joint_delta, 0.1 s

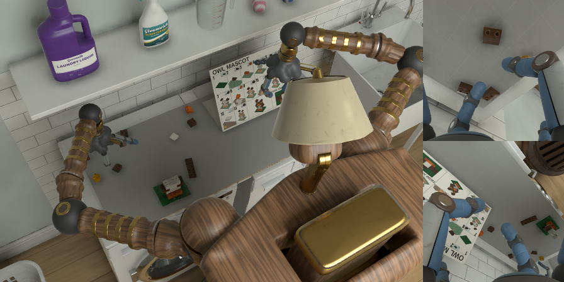R joints 71 101 -78 125 106 -94 -34, 529 -323 383, 0 0 -100, 0 100 0, 44, tips 0 -32 179, 146 0 158, 0 32 179, -146 0 158. L joints 49 73 -91 82 74 -87 31, 757 334 84, -1 -1 -100, -100 4 1, 43, tips 0 31 179, 144 0 160, 0 -31 178, -146 0 157. Torso joints 408. Base. Camera -270 503 1674, 46 -31 -83, -50 -87 5

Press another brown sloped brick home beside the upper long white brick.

R500500501500501500499499i501500499m500500500r499500499 L463504509392501523435501t500500500i502500498m500500500r501500501 T499 B500500500
